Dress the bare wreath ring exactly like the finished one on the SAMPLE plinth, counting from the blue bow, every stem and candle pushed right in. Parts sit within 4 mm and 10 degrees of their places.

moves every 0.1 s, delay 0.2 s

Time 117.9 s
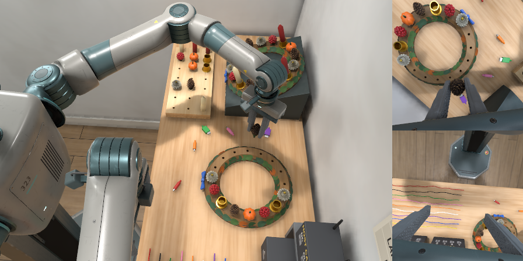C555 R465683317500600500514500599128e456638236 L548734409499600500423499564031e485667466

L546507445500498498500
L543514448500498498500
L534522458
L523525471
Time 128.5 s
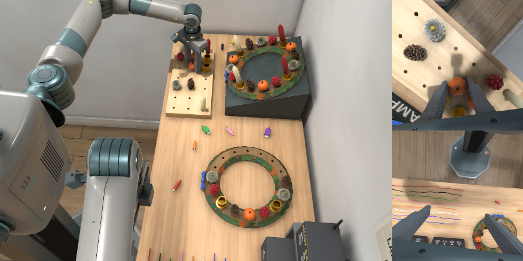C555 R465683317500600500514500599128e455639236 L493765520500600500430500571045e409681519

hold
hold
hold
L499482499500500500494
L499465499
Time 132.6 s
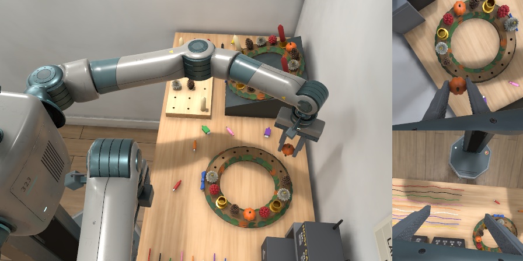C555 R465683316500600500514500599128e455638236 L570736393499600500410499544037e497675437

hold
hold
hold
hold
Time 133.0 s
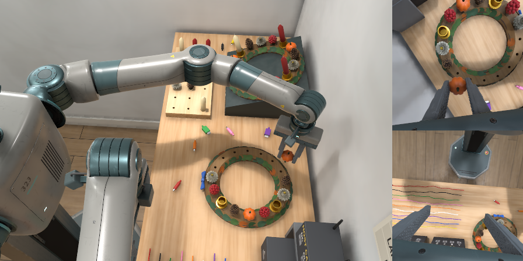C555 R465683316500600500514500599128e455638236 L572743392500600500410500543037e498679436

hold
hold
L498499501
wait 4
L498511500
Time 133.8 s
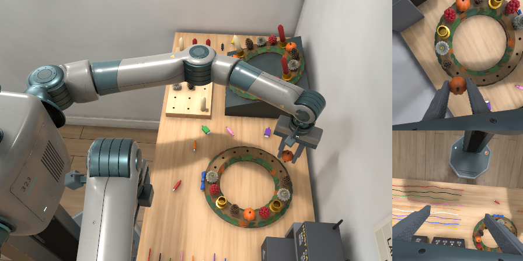C555 R465683316500600500514500599128e455638236 L571744392500600500410500543037e498679436

L498523500
L498534500
L498536500
L498533500
L498527500
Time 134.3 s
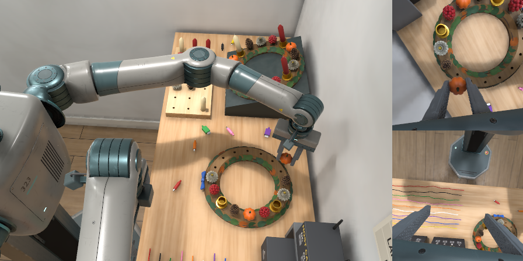C555 R465683316500600500514500599128e455638236 L571749392500600500410500543037e498682436

L498521500
L499516500
hold
hold
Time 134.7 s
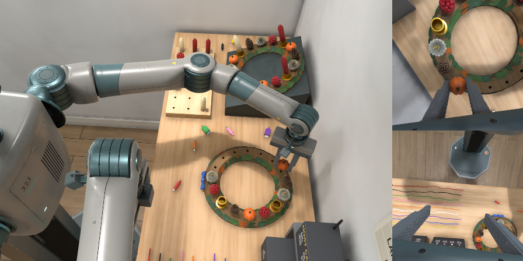C555 R465683316500600500514500599128e455638236 L571759392500600500410500543037e497687436

hold
L498500500
hold
hold
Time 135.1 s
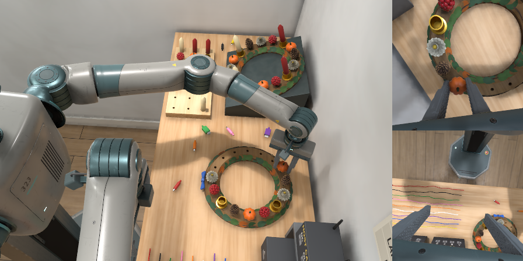C555 R465683316500600500514500599128e455638236 L571762392500600500410500543037e497689435

L498504500
L498509500
L498512500
L498512500
L498508500
hold
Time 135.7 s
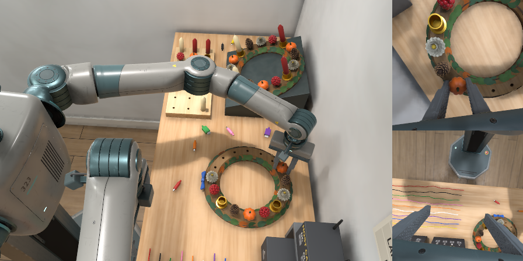C555 R465683316500600500514500599128e455638236 L571764392500600500410500543037e497690435

hold
hold
hold
L498501500500500500514
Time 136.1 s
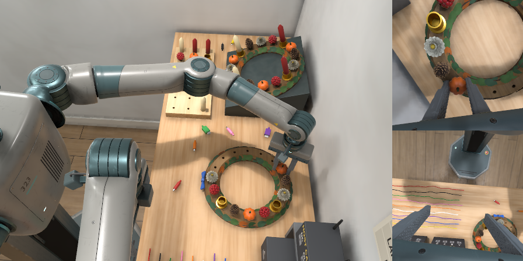C555 R465683316500600500514500599128e455638236 L571765392500600500410500543037e497691435

L498499500500500500511
hold
L499494501
L498487500
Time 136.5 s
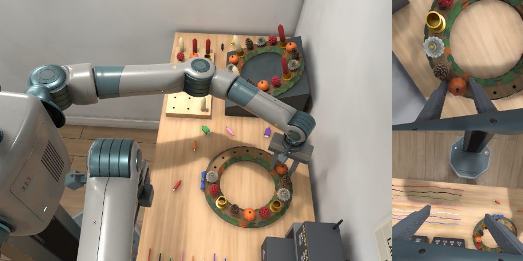C555 R465683316500600500514500599128e455638236 L571766392500600500410500543048e497691435

L498477501
L495460501
L490446504
L475445511500501500500
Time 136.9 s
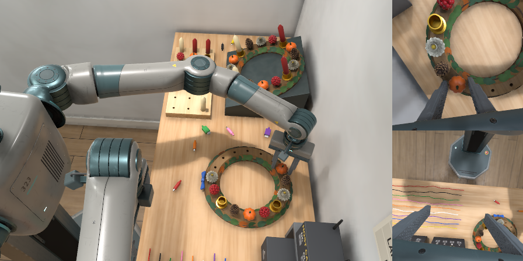C555 R465683316500600500514500599128e455638236 L571763392500600500410500543048e497689436

L459453518500502500500e487476548
L445467527500503501500e479484561
L438478532500503501500e474488564
L436486537500503501500e470496565
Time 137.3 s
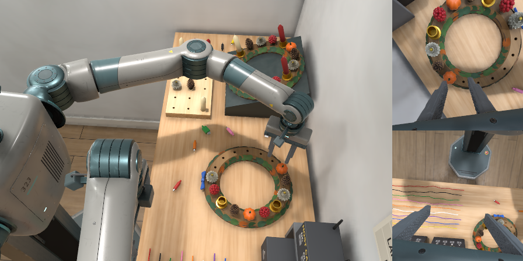C555 R465683316500600500514500599128e455638236 L564746396501600500410501544048e495681445

L436492539500504501500e467499562
L438496542e463500560
L439498545499504502500e462502556
L442499548500503502500e458503555
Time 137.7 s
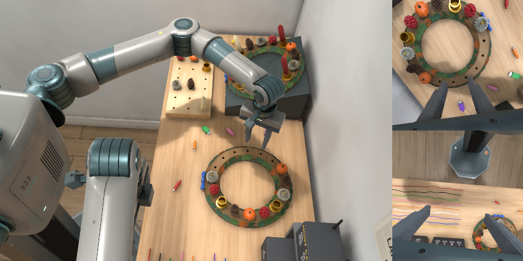C555 R465683317500600500514500599128e455638236 L545741407502600500412501547048e486678466

L444499551500504502500e455504553
L448500554e452503551
L451500557500503502500e449502548
L455500560500503501500e447502545
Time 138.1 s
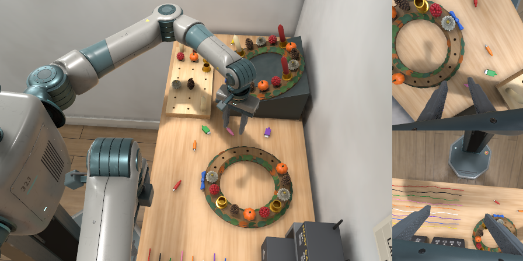C555 R465683317500600500514500599128e455638236 L527741422501600500414501551048e473679485

L459500562500504501500e444501542
L464499564500504501500e444500538
L469499566500504501500
L474499568500503501500
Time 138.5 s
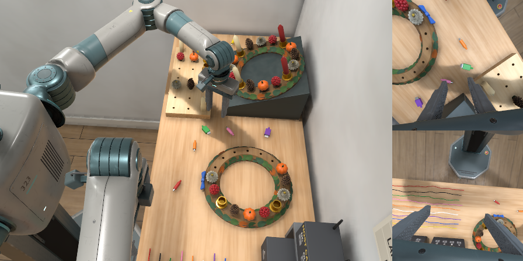C555 R465683317500600500514500599128e455638236 L513741442501600500416501554048e455679500

L478499569501503501500
L483499571501503500500
L487499572501503500500
L492499573501503500500
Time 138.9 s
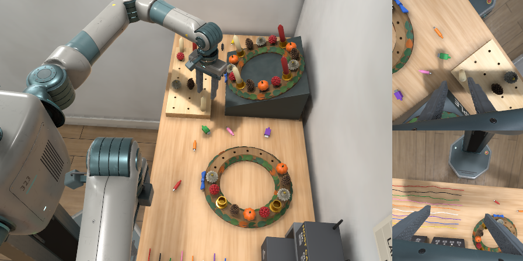C555 R465683317500600500514500599128e455638236 L506741461500600499418501557048e437679511

L496499573501504500500
L500499573501504500500
L503499572
L506499572501503500500
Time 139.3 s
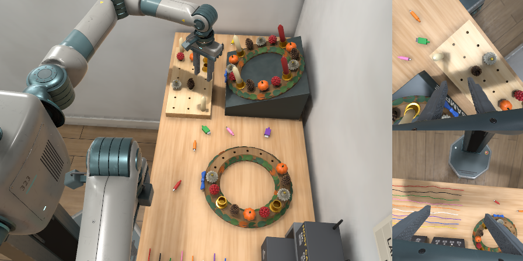C555 R465683317500600500514500599128e455638236 L504742486500600500420500560048e425679516

L508501570501503500500
L508505560
L507509546
L505507528
